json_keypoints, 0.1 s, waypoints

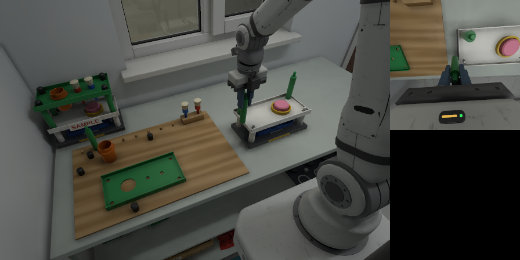R 455 6 194, 0 0 -100, 3 -100 0, 21. Base. Camera -70 375 674, 68 -25 -69, -38 -92 -5
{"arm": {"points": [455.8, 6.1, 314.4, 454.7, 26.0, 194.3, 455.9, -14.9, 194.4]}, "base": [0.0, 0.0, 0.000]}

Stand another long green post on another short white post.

{"arm": {"points": [435.6, -26.1, 311.3, 434.6, -11.9, 191.2, 434.5, -42.8, 191.5]}, "base": [-0.1, 0.0, 0.000]}
